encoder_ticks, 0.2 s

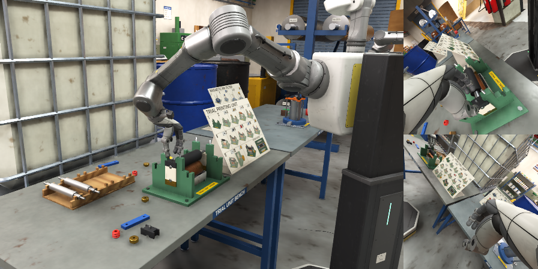R joints 82 123 -74 127 135 -58 -40, 408 -447 351, 0 0 -100, 57 82 0, 34, tips 14 26 134, 25 76 136, 7 76 136, -11 76 131. L joints 75 132 -112 106 150 -58 -100, 228 633 164, 0 0 -100, -55 84 0, 35, tips 14 -26 134, 26 -76 135, 7 -79 136, -11 -43 73. Torso joints 719. Base. Camera -851 1033 539, 87 -41 -26, -42 -91 2
2980,3449,1207,3492,3586,1383,1597,34,14,26,134,25,76,136,7,76,136,-11,76,131,2906,3551,776,3257,3753,1390,906,35,14,-26,134,26,-76,135,7,-79,136,-11,-43,73,719,0,0,2048

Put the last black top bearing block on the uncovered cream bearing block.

2980,3449,1207,3492,3586,1383,1597,34,15,26,134,25,76,136,7,76,136,-11,76,131,2892,3592,864,3270,3741,1326,963,34,15,-26,134,26,-76,135,7,-77,136,-11,-43,73,719,0,0,2048
